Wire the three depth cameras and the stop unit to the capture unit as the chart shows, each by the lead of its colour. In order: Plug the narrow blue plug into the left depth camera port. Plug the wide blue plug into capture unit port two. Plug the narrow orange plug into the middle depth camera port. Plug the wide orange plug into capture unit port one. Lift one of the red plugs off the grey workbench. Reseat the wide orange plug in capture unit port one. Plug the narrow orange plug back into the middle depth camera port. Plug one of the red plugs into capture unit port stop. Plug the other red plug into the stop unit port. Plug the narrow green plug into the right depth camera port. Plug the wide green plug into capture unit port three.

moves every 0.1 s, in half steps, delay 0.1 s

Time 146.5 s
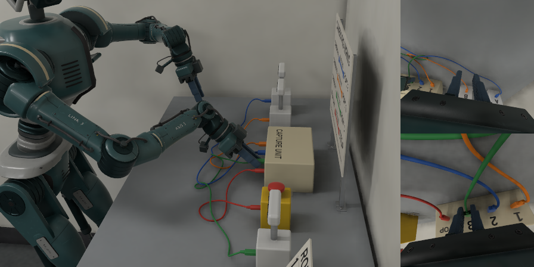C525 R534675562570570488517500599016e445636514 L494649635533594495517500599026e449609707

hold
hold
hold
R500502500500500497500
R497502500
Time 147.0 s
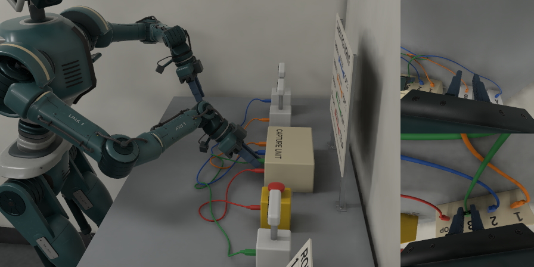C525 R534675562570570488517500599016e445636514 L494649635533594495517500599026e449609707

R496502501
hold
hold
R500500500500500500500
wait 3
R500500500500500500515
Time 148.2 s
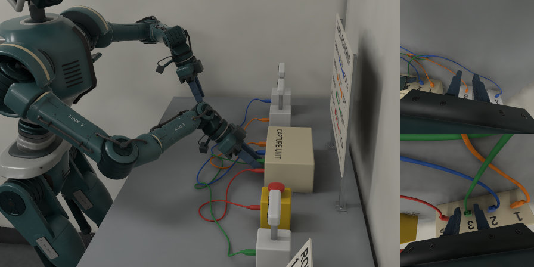C525 R534675562571569488517499599030e445636513 L494649635533594495517500599026e449609707

R467474504
R445454506
R430440509
R424434511e496492477
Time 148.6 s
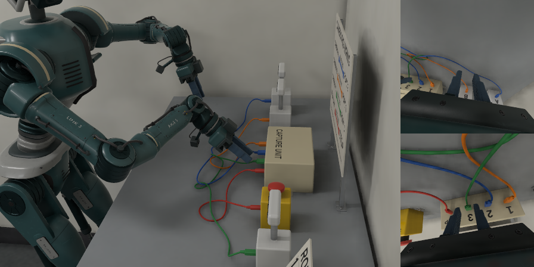C525 R526668563571569489516500599030e443637510 L494649635533594495517500599026e449609707

R419432512e500488482
R424438511
R440452509
R460468505
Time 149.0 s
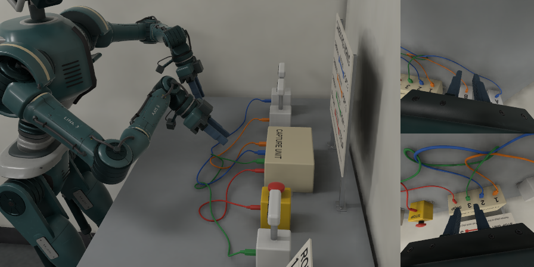C525 R510654566572569489516500599030e443635506 L494649635533594495517500599026e449609707

R481484503
R493496501
hold
hold
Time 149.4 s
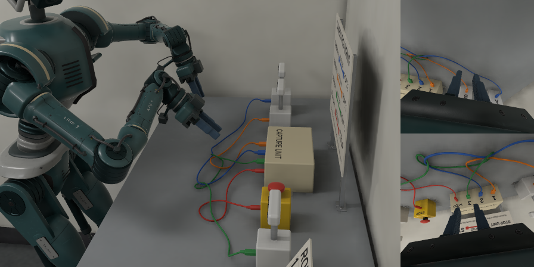C525 R506651567571569488516500599030e443635506 L494649635533594495517500599026e449609707

hold
hold
hold
hold
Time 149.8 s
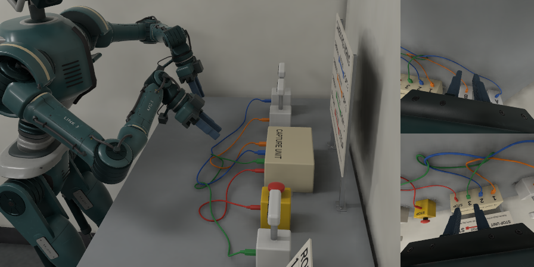C525 R506652566571569488516500599030e443635506 L494649635533594495517500599026e449609707

hold
hold
hold
hold
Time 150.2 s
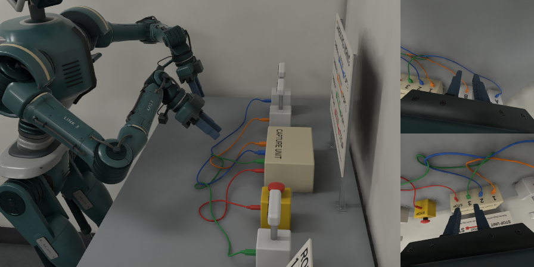C525 R506652566571569488516500599030e443635506 L494649635533594495517500599026e449609707

done
